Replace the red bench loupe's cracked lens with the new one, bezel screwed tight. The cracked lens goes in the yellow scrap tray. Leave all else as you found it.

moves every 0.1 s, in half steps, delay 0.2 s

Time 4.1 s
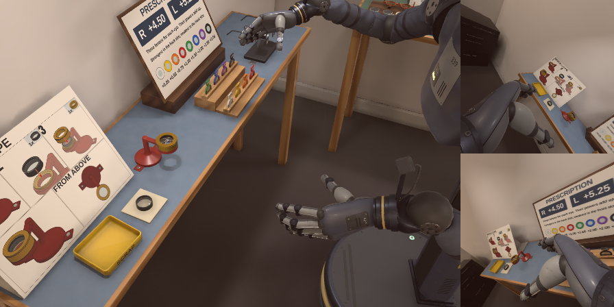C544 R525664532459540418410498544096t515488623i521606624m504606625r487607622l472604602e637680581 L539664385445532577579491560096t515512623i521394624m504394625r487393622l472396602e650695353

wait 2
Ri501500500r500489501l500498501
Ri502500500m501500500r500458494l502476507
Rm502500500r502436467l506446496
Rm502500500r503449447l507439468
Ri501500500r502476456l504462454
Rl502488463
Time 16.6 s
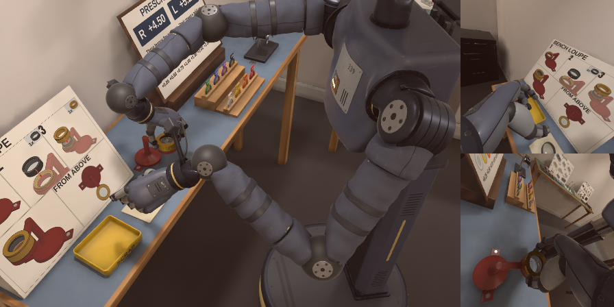C544 R459705471500600499576500565051t515514624i524579625m506580625r490542556l478542551e490636508 L445688411444564553569500573041t515492624i516415625m506456574r490460566l478461560e551701374

R500500500500410500500t502532493i498485498e500464514
R501500502500412500500t502532492i498484497m500485496
R501500502500412500500t502533492m500484496
R500500500500412500500t502533492
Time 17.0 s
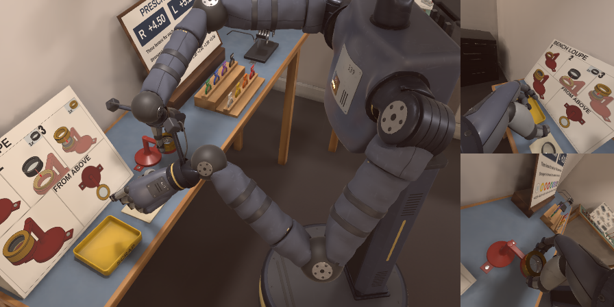C544 R459705470500600500517500599051t514514624i524579625m506580625r490543556l478542551e490629509 L445688411444564553569500573041t515492624i516415625m506456574r490460566l478461560e550701373

R501500502500412500500
R501500502500412500500e508480557
R500500500500412500500
R500500500500412500500
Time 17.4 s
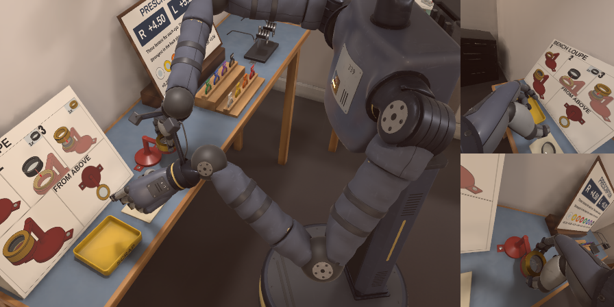C544 R459705470500600500451500587051t515514624i524579625m507580625r490543556l478542551e491622517 L445688411444564553569500573041t515492624i516415625m506456574r490460566l478461560e551701373

R501500502500412500500
R501500502500412500500
R501500502498416501500
R501500502497428499500t503532492m499485496
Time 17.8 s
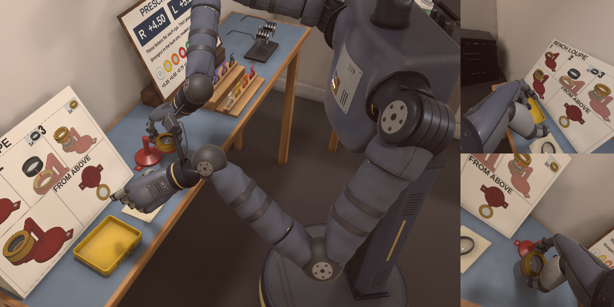C544 R459705470500600501407500536051t515514624i524579625m507580625r490543556l478542551e494618531 L445688411444564553569500573041t515492624i516415625m506456574r490460566l478461560e550701373

R498500501499444498500
R498500501500468500500
hold
hold
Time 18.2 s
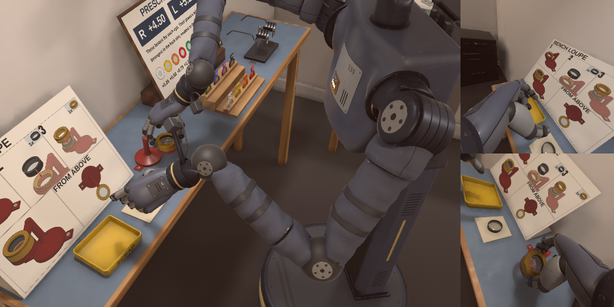C544 R459705471500600501402500479051t516514624i524579625m506580625r490543556l478542551e499616544 L445688411444564553569500573041t515492624i516415625m506456574r490460566l478461560e550701373

hold
Rt501525495i498487498m500488497
R500500500500504500500t500509499i499496499m500496499
R500500500500512500500t500499500i500501500m500501500
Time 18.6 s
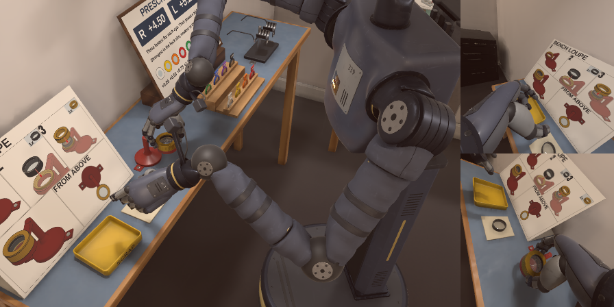C544 R459705471500600500403500477051t516514624i524579625m506580625r490543556l478542551e499616545 L445688411444564553569500573041t515492624i516415625m506456574r490460566l478461560e550701373

R500500500500522500500t500498500i500502500m500502500
R500500500500544500500t500497500i500503500m500503500
R500500500500564500500t501497500i500504500m500504500
R500500500500578500500t500493500i500507500m500506500r500498503l501498502
